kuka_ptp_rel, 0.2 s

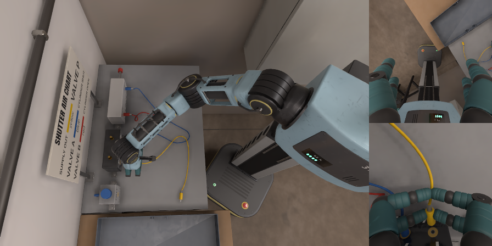R joints -5 46 7 82 48 -85 -42, 372 -509 890, -1 2 -100, 85 52 0, 0, tips 19 -4 107, 19 6 108, -19 11 106, -19 -12 107. L joints 131 11 -98 79 -50 98 -21, 411 -13 1366, 0 0 -100, 0 -100 0, 112, tips 19 66 131, 19 -66 131, -19 -66 131, -19 66 131. Torso joints 861. Base. Camera 444 -291 1847, -33 -15 -93, -56 83 6

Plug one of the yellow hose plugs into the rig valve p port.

R: PTP_REL {A1 1.43, A2 0.22, A3 -0.49, A4 -1.88, A5 0.11, A6 0.17, A7 -1.03}
L: PTP_REL {A1 0.02, A2 0.03, A3 0.01, A4 0.06, A5 0.01, A6 -0.01, A7 0.03}
